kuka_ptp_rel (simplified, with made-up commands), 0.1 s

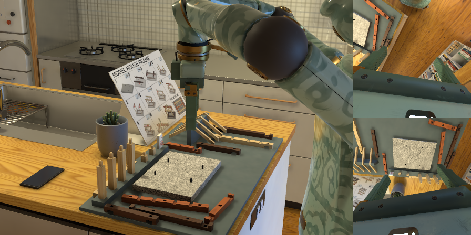R joints 135 62 -110 97 159 -133 83, 419 -375 362, 0 0 -100, 0 100 0, 110. L joints 135 17 -106 91 163 -107 102, 409 46 378, 0 0 -100, 0 100 0, 110. Torso joints 426. Base. Camera 369 1030 732, 7 -94 -34, -100 -8 1

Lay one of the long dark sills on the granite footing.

SET_base({forward 2.3, left -12.7, turn_left 3.39})
